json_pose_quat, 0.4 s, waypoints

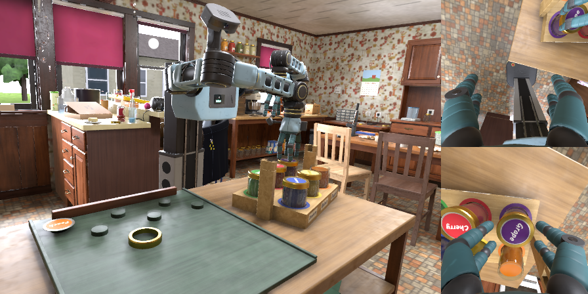R 457 -67 129, 0 -1 -100, -12 99 -1, 65, tips 20 -40 130, 19 42 131, -19 42 131, -19 -40 131. L 320 103 259, 0 0 -100, 0 -100 0, 112, tips 19 66 131, 19 -66 131, -19 -66 131, -19 66 131. Base. Camera 835 -1031 340, -56 81 -19, 81 58 5
{"right": {"position": [0.457, -0.067, 0.129], "rotation": [0.000, 0.060, -0.998, 0.003], "gripper": 0.065, "thumb": [0.020, -0.040, 0.130], "index": [0.019, 0.042, 0.131], "middle": [-0.019, 0.042, 0.131], "ring": [-0.019, -0.040, 0.131]}, "left": {"position": [0.320, 0.103, 0.259], "rotation": [0.000, -1.000, 0.000, 0.001], "gripper": 0.112, "thumb": [0.019, 0.066, 0.131], "index": [0.019, -0.066, 0.131], "middle": [-0.019, -0.066, 0.131], "ring": [-0.019, 0.066, 0.131]}, "base": [0.000, 0.000, 0.000]}

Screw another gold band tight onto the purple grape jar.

{"right": {"position": [0.455, -0.069, 0.133], "rotation": [0.000, 0.493, -0.870, 0.003], "gripper": 0.076, "thumb": [0.019, -0.046, 0.131], "index": [0.019, 0.046, 0.131], "middle": [-0.019, 0.046, 0.131], "ring": [-0.019, -0.046, 0.131]}, "left": {"position": [0.320, 0.103, 0.258]}}
